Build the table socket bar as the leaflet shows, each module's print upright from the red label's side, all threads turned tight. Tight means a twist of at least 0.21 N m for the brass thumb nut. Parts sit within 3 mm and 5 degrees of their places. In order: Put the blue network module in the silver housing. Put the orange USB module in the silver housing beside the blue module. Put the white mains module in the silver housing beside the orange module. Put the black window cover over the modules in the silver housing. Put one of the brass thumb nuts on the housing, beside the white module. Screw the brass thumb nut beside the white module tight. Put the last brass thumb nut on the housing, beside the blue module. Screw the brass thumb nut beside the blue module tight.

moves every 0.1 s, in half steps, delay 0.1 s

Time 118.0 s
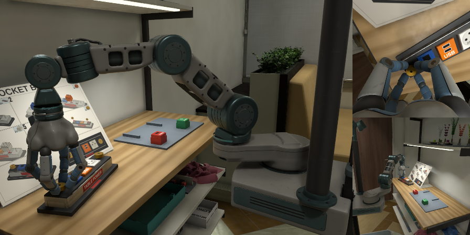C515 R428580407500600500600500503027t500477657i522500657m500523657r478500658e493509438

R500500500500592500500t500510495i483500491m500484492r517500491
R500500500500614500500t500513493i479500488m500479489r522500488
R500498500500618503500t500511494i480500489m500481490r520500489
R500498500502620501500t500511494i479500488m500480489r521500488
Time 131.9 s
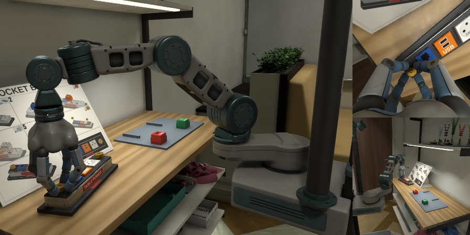C515 R428581407499600500598501479024t500479657i521500657m500522657r478500658e493510438

R500500500500614500500t500515492i478500487m500477488r524500486
R500498500500614500500i477500487m500478488r524500486
R500498500500614500500t500515492i476500486m500476487r525500485
R500500500500616500500t500516491i475500485m500475485r526500484e504492485
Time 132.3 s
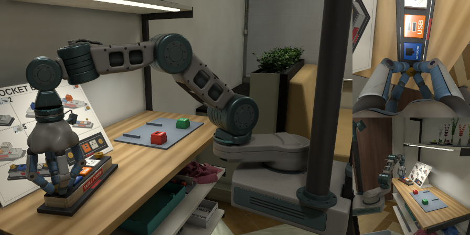C515 R428581407500600500551500414020t500481656i519500656m500520656r480500657e494509437

R500500500500616500500
R500500500500614500500r527500484
R499500502500614500500t500517491i474500484m500474485r527500483
R499500502500614500500i473500483m500474484r528500483
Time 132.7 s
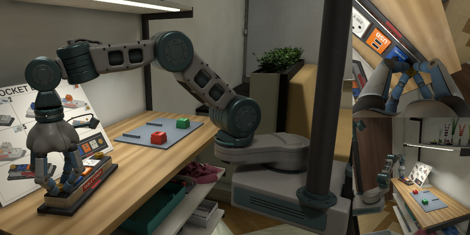C515 R428581407500600500470500405020t500481656i519500656m500520656r481500656e494507434

R499500502500614500500
R499500502499614502500
R499500502499614502500
R499502502500616500500
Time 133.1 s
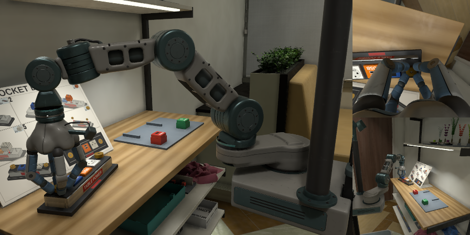C515 R428581407499600500409499458020t500481656i519500656m500520656r481500656e495506433

R499502502500616500500
R499502502500614500500
R499502502500614500500
R499502502500614500500
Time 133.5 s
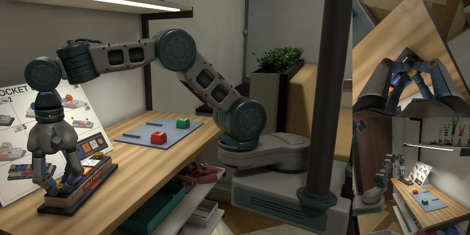C515 R428581407500600500408500540020t500481656i519500656m500520656r481500656e496506430

R499502502500614500500
R499504502500614500500
R499504502499608502500
R499504502499570502500
